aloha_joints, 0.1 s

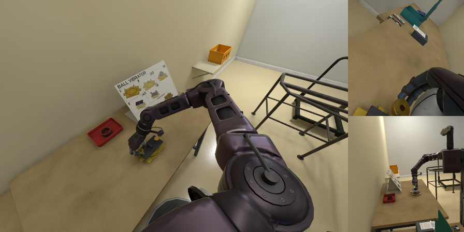R joints 80 42 -108 102 109 -41 -55, 414 -51 99, 0 0 -100, -18 98 0, 21, tips 13 22 104, 20 55 105, 5 55 105, -8 35 47, -18 35 43. Torso joints 772. Base. Head -34 49. Camera 116 -47 640, 54 -37 -75, -56 -83 0
[1.400, 0.726, -1.884, 1.787, 1.900, -0.720, -0.961, 0.26, 0.013, 0.022, 0.104, 0.020, 0.055, 0.105, 0.005, 0.055, 0.105, -0.008, 0.035, 0.047, -0.018, 0.035, 0.043, 0.772, 0.000, 0.000, 0.000, -0.600, 0.849]

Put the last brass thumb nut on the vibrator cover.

[1.396, 0.733, -1.871, 1.762, 1.921, -0.742, -0.994, 0.07, 0.015, 0.035, 0.101, 0.019, 0.048, 0.103, 0.005, 0.050, 0.103, -0.009, 0.036, 0.047, -0.018, 0.035, 0.043, 0.772, 0.000, 0.000, 0.000, -0.597, 0.848]
